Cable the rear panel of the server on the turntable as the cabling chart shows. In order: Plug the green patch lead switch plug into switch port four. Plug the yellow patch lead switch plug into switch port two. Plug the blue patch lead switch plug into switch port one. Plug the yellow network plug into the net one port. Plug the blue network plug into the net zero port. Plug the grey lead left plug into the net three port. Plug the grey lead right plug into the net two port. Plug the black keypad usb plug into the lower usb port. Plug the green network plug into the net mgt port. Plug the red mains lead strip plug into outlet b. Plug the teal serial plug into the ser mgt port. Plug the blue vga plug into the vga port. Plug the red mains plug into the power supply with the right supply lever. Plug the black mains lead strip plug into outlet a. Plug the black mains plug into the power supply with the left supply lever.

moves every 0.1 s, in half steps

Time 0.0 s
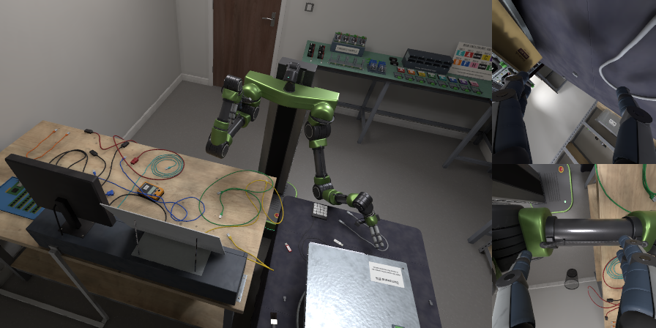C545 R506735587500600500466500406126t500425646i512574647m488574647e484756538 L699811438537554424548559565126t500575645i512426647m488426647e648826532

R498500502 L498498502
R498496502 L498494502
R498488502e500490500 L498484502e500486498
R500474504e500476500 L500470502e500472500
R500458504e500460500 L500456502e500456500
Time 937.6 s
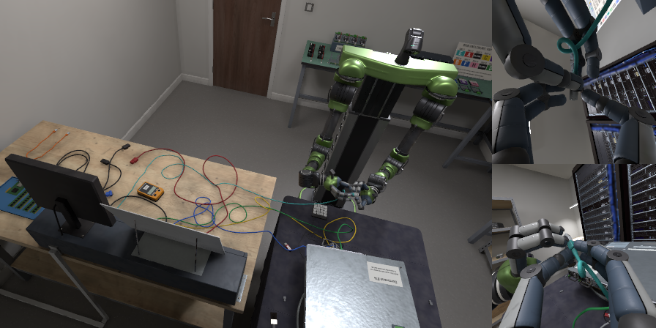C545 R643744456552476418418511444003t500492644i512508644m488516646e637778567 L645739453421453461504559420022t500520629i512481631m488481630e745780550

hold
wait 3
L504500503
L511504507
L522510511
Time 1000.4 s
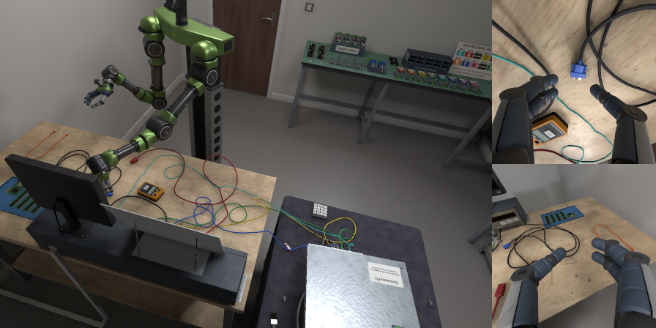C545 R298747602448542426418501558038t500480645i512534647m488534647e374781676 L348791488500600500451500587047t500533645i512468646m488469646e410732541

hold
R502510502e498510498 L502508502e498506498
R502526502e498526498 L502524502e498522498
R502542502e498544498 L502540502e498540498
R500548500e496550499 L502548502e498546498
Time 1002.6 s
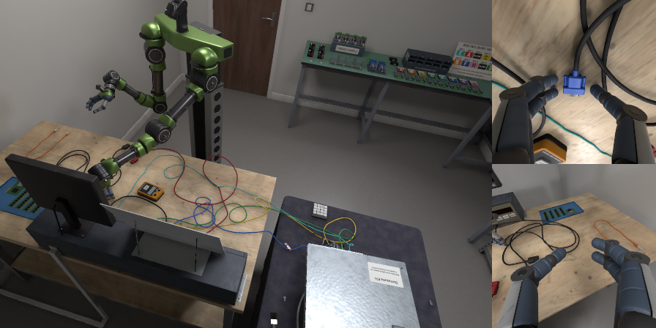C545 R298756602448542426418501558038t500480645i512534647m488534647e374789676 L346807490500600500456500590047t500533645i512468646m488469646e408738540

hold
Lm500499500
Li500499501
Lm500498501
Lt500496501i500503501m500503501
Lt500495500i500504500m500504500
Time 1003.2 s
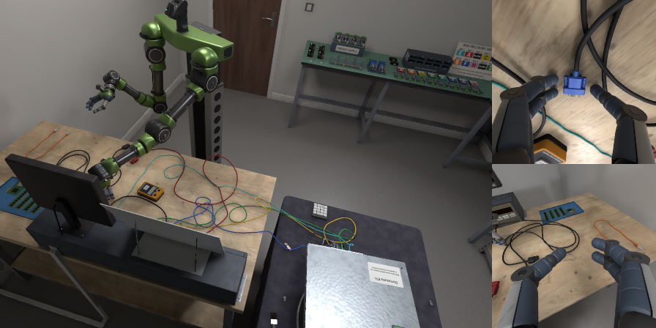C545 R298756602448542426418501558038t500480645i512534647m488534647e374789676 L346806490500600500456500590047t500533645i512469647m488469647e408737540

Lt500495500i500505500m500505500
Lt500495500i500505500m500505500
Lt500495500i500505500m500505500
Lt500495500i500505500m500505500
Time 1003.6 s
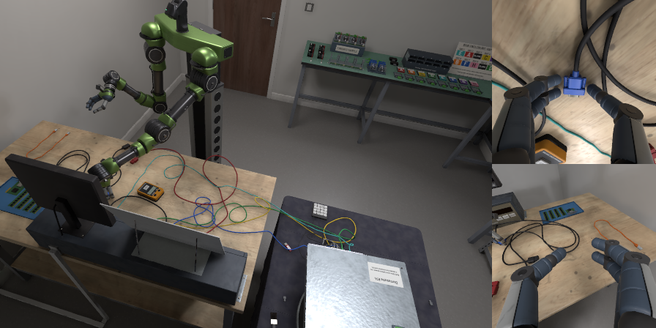C545 R298756602448542426418501558038t500480645i512534647m488534647e374789676 L346806490500600500456500590037t500528646i512474647m488474647e408737540

Lt500495500i500505500m500505500
Lt500495500i500505500m500505500
Lt500495500i500505500m500505500
Lt500498500i500501500m500501500
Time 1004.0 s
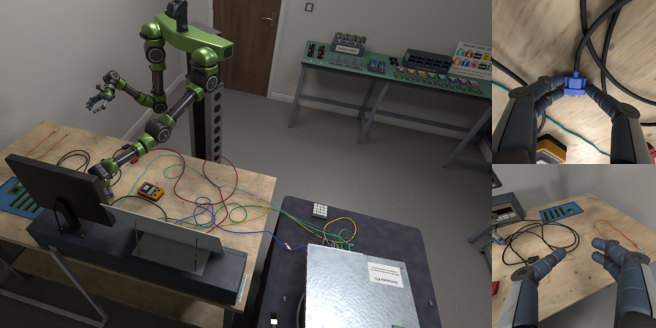C545 R298756602448542426418501558038t500480645i512534647m488534647e374789676 L346806490500600500456500590030t500525646i512478647m488478647e408737540

L504504503t500487495i500509497m500509497
Lt500475489i500518493m500518493
Lt500468484i500524490m500524490
Lt500470485
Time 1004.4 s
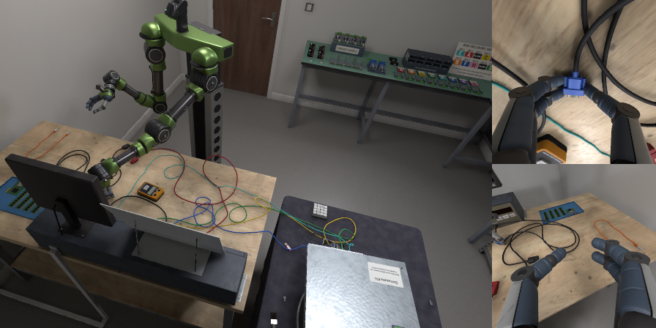C545 R298756602448542426418501558038t500480645i512534647m488534647e374789676 L346807490500600500456500590026t500522644i512478646m488479646e408737540

Lt500471486i500525490m500525490
hold
Lt500472487
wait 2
L502476504500500502500
L500448502
L496414499498498502500
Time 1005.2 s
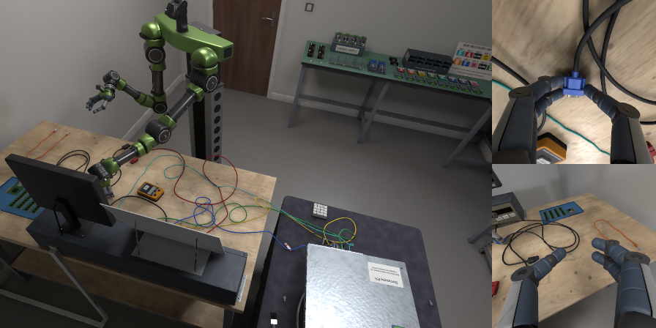C545 R298756602448542426418501558038t500480645i512534647m488534647e374789676 L346804490500600500456500590026t500522644i512478646m488479646e408739541

L489392495495500505500
L471384494479508511500
L450384490462520519500
L430384490441530525500
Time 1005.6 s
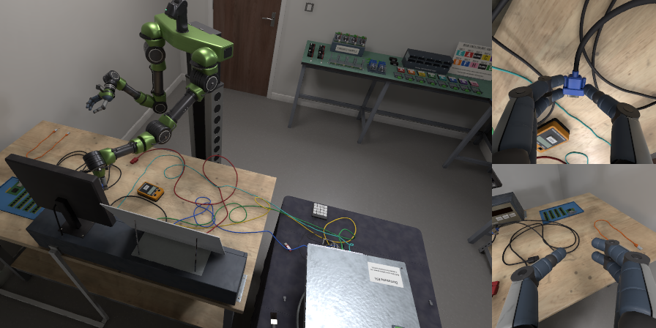C545 R298756602448542426418500558038t500480645i512534647m488534647e374789676 L341787488495599491459506591026t500522644i512478646m488479646e408741542

L419382494427536527500
L420380502417536528500
L427380513412536525500
L441378525408534523500
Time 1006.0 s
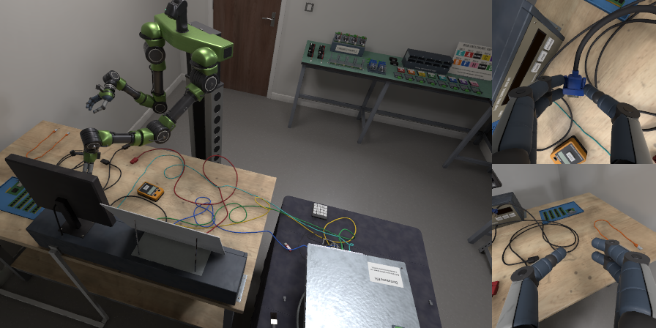C545 R298756602448542426418501558038t500480645i512534647m488534647e374789676 L330771486478589459472534590026t500522644i512478646m488479646e405748551

L454376538406536522500
L470370552401538518500
L484370562401538514500
L493388561414534509500
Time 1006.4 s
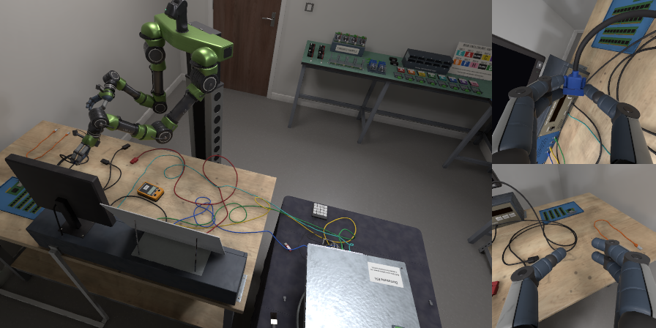C545 R298756602448542426418501558038t500480645i512534647m488534647e374789676 L322751491458555428482573566026t500522644i512478646m488479646e405759564

L500412552434526504500
L502446534460516501500
L504472518
L503490508
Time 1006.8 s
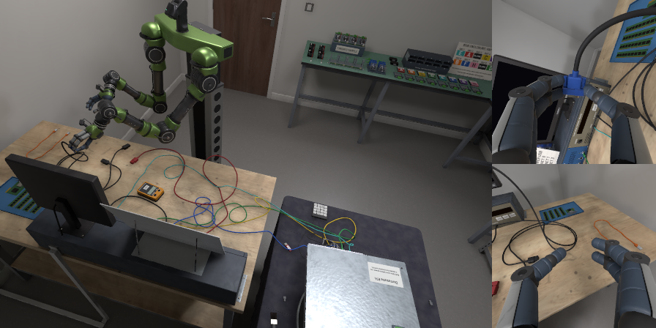C545 R298756602448542426418501558038t500480645i512534647m488534647e373789676 L321737499446527420488591539026t500522644i512478646m488479646e407764571

hold
hold
hold
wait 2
L504498498
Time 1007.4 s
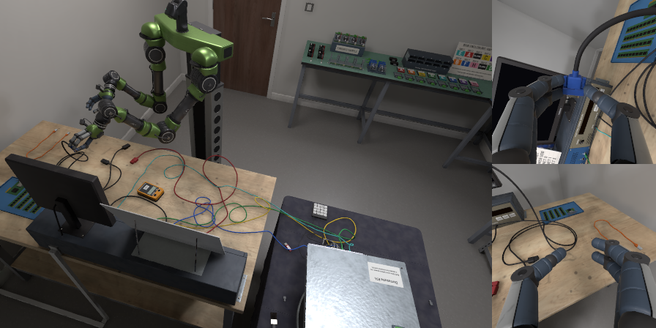C545 R298756602448542426418501558038t500480645i512534647m488534647e374789676 L321737499446526420488592538026t500522644i512478646m488479646e407764571

hold
L504498498
hold
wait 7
Lt500473488i500525489m500526489
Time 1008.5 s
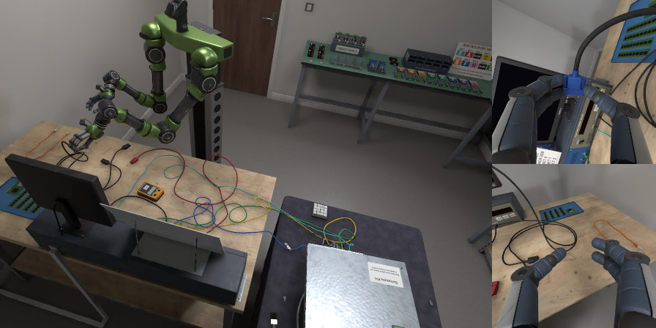C545 R298756602448542426418501558038t500480645i512534647m488534647e374789676 L321737498446526420488592538026t500522644i512478646m488479646e407764571

hold
hold
hold
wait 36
Lt500473489m500526488
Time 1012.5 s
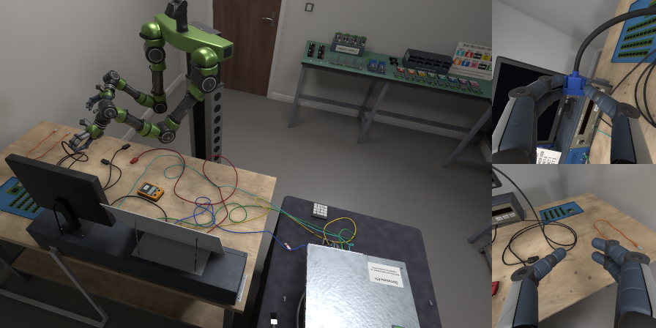C545 R298756602448542426418501558038t500480645i512534647m488534647e374789676 L321737498446526420488592538026t500522644i512479646m488479646e407764571

hold
hold
hold
hold
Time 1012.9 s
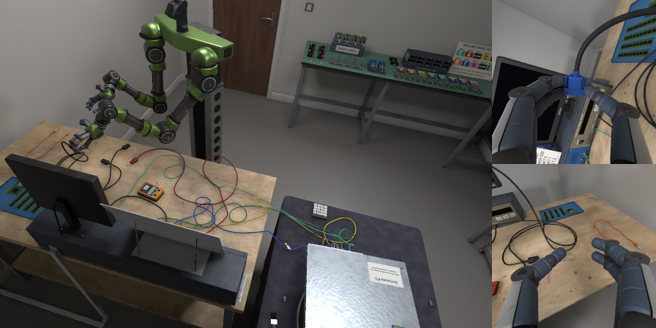C545 R298756602448542426418501558038t500480645i512534647m488534647e374789676 L321737498446526420488592538026t500523645i512479646m488480646e407764571

hold
hold
hold
hold
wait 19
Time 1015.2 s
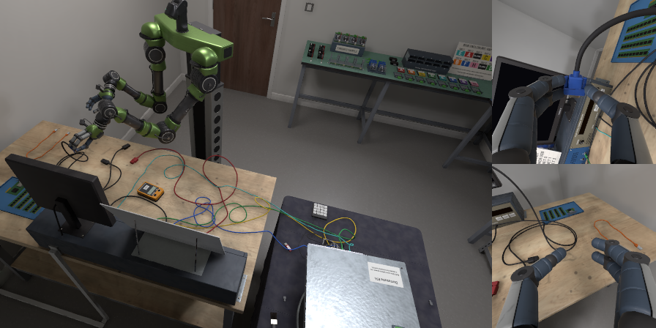C545 R298756602448542426418501558038t500480645i512534647m488534647e374789676 L321737498446526420488592538026t500523645i512480645m488480645e407764571

hold
Lt500471487m500524490
hold
hold
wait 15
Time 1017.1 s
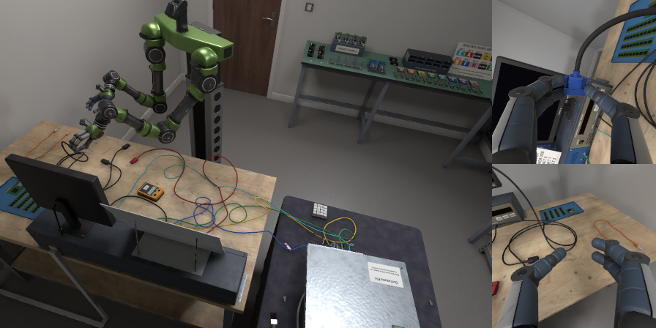C545 R298756602448542426418501558038t500480645i512534647m488534647e374789676 L321737498446526420488592538026t500523645i512480645m488480645e407764571

hold
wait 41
B499502500
B497507502
Li500523491 B495514504
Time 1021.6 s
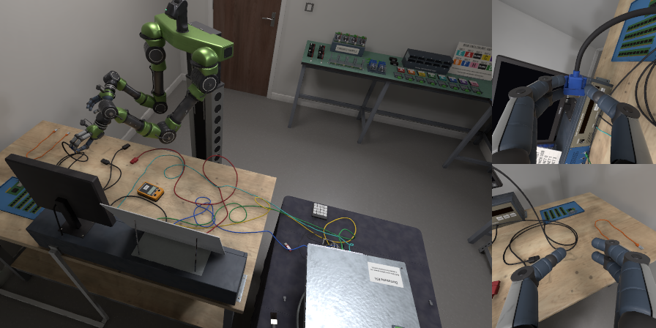C545 R298756602448542426418501558038t500480645i512534647m488534647e375789676 L322737498446526420488592538026t500523645i512480645m488480645e408764570

B492521506
B489528508
B487535510
B484541512
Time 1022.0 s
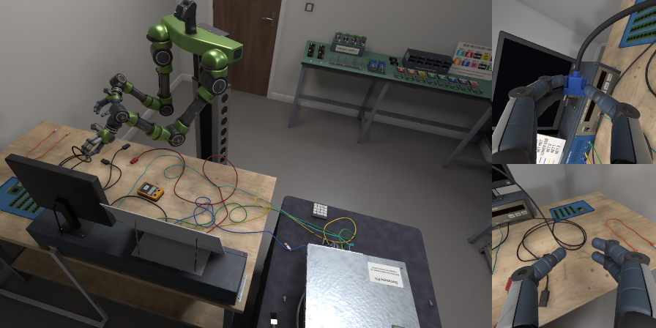C545 R314756593450542424417501555038t500480645i512534647m488534647e386789670 L340737490448526419487592538026t500523645i512480646m488480646e422764565

B482547513
B480551514
R504498501 B478556516
B476559517
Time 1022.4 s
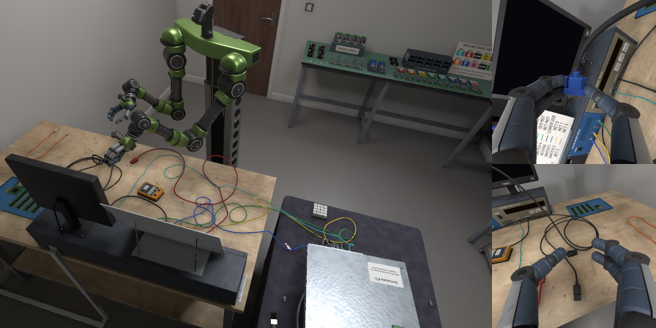C545 R340756579453542422414501552038t500480645i512534647m488534647e407789660 L371737478452526416486592537026t500523645i512480646m488480646e448764557

B476563518
B475565519
B474567519
B473567519
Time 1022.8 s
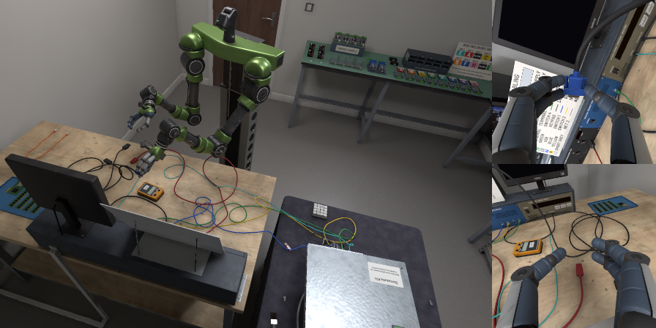C545 R373756564458542420412501547038t500480645i512534647m488534647e435789649 L409737464457526414483592536026t500523645i512480646m488480646e481764548

B473567519
B473567519
B474566519
B475563519
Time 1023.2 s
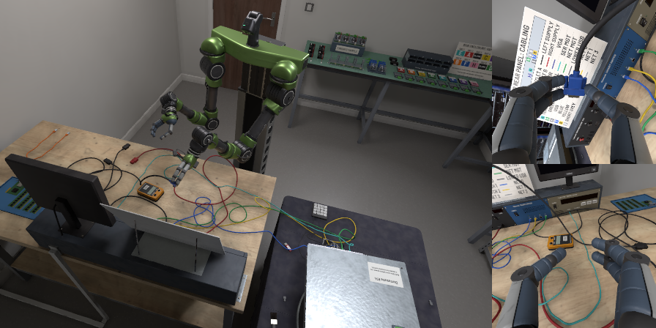C545 R408756551462542418409500542038t500480645i512534647m488534647e465789639 L450737453462526411481592535026t500523645i512480646m488480646e517764541

B476560518
B478557516
B479553515
B481548514
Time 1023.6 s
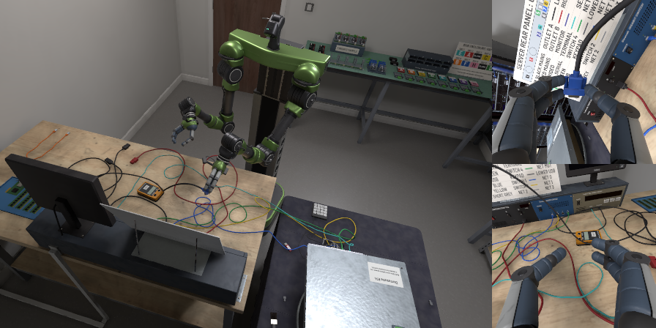C545 R437756541466542416407500537038t500480645i512534647m488534647e491789632 L484737446466526410480592534026t500523645i512480646m488480646e547764537

B484543512
B486537510
B488530509
B491523507
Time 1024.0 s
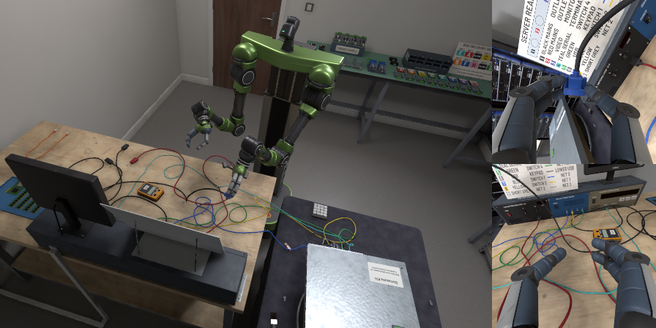C545 R456756536469542415406500535038t500480645i512534647m488534647e508789628 L506737442469526409478592534026t500523645i512480646m488480646e568764534

B494517505
B496510502
hold
hold
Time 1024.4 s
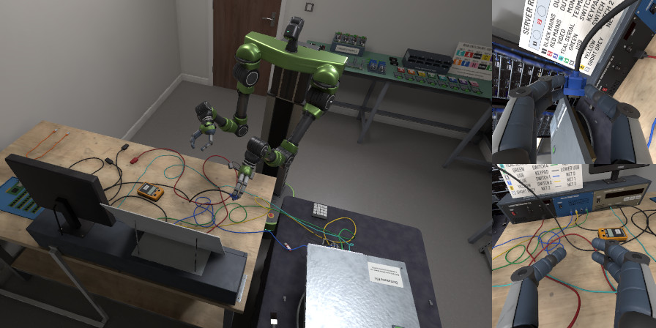C545 R460756535469542415406500534038t500480645i512534647m488534647e513789627 L510737441469526409478592534026t500523645i512480646m488480646e574764534

hold
hold
hold
hold
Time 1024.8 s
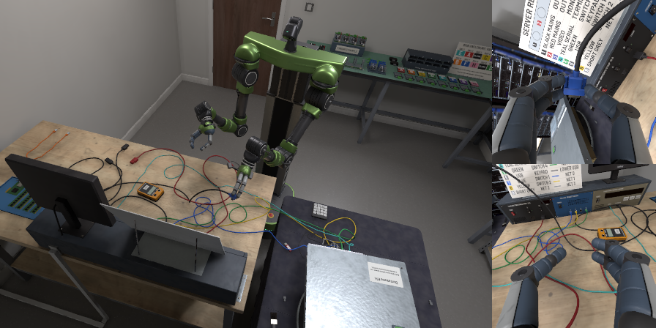C545 R459756535469542415406501534038t500480645i512534647m488534647e513789627 L510737441469526409478592534026t500523645i512480646m488480646e573764534

hold
hold
hold
hold
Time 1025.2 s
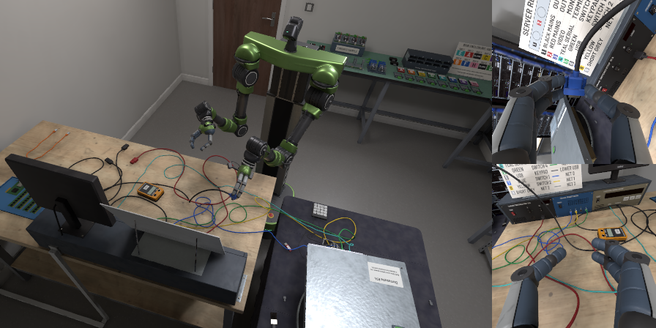C545 R459756535469542415406501534038t500480645i512534647m488534647e513789627 L510737441469526409478592534026t500523645i512480646m488480646e573764534

hold
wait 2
R474512485513510488500t500503500i500493500m500493500
R443526467527522474500i500488500m500488500
R413540448541538457500i500488500m500488500
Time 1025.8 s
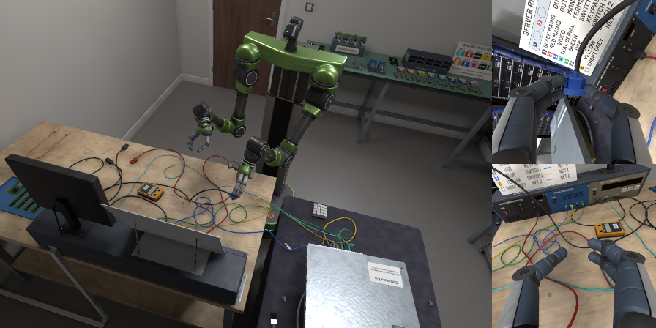C545 R456758533468548418408503538030t500482645i512529647m488529647e509789624 L510737441469526409478592534026t500523645i512480646m488480646e573764534

R396546440547552442500i500488500m500488500
R396546442548564434500t500508497i500495498m500495498
R403542446544572432500t500500501i500497500m500497500
R415538450540576433500t500505498i500495499m500495499
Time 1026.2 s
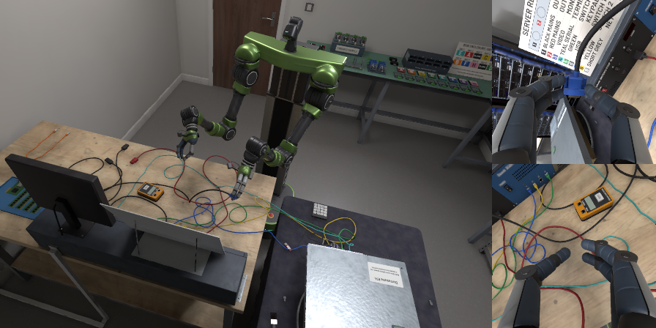C545 R438767523469580448431519570016t500485645i512519646m488519646e493784609 L509737441469526409479592534026t500523645i512480646m488480646e573764534

R423536449536578435500t500513494i500487496m500487496
R429536448535580437500t500500499i500499500m500499500
R431540448533582442500t500492503m500502502
R433548448534586447500
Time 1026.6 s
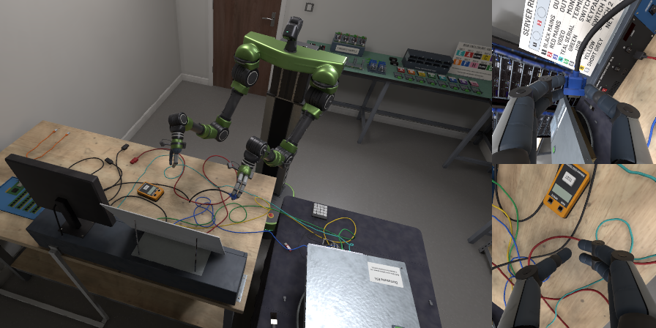C545 R426774516484596476475519595013t500486644i512515646m488515646e482776596 L510737441469526409478592534026t500523645i512480646m488480646e573764534

R437556449537586453500i500502501m500502501
R446570456534574464500
R460580469527558476500 Lt500470486m500523491
R476582483517536488500
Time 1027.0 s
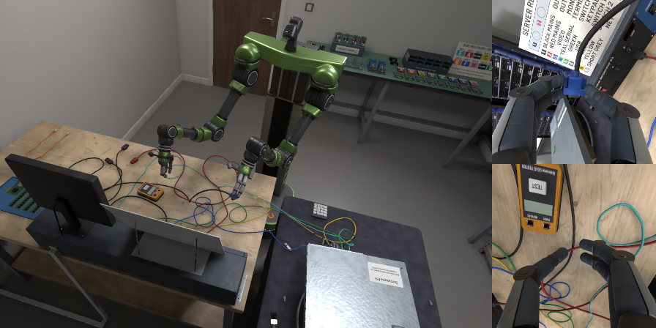C545 R418785509499600498515503599017t500482646i512517646m488516647e475767586 L510737441469526409479592534026t500523645i512479646m488480646e573764534

R489572493
R498548500504508500500
R502526502
hold
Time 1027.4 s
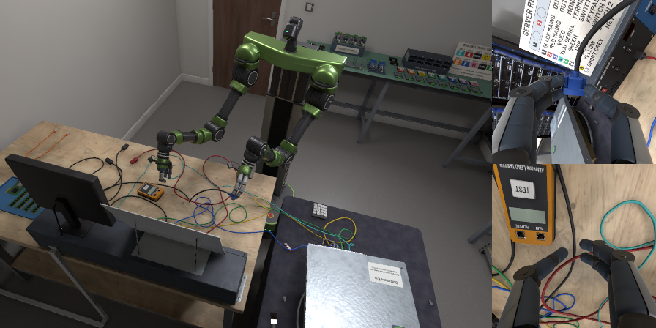C545 R417793509500600500521500598017t500482646i512517646m488516647e476767586 L510737441469526409478592534026t500523645i512479646m488479646e573764534

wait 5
R504496500
hold
hold
hold
